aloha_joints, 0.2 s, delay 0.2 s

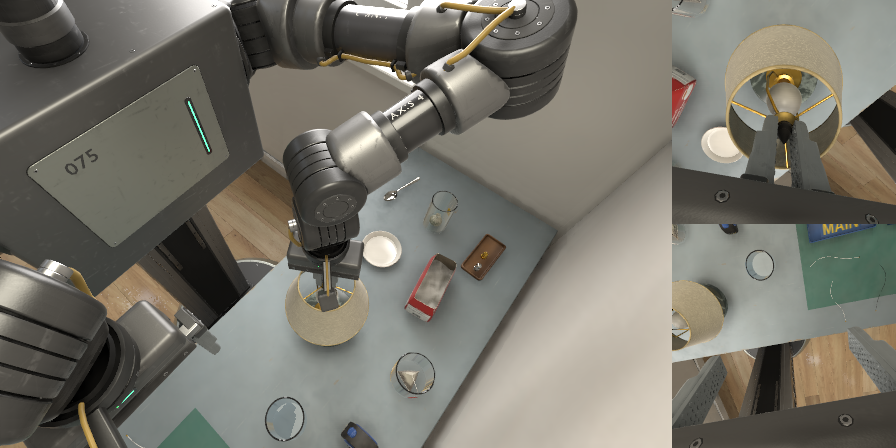R joints 133 29 -95 137 -71 37 -158, 349 -168 439, 0 0 -100, 0 -100 0, 110. L joints 106 9 -107 134 -69 1 152, 347 90 239, 0 0 -100, -88 -48 0, 13. Torso joints 790. Base. Camera 506 -93 840, -31 40 -86, 78 63 1
[1.847, 0.156, -1.873, 2.346, -1.197, 0.019, 2.655, 0.12, 2.325, 0.504, -1.663, 2.386, -1.242, 0.644, -2.750, 1.00, 0.790, 0.000, 0.000, 0.000]

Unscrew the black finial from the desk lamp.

[1.859, 0.155, -1.878, 2.347, -1.186, 0.025, 2.730, 0.08, 2.326, 0.505, -1.662, 2.387, -1.242, 0.645, -2.750, 1.00, 0.789, 0.000, 0.000, 0.000]
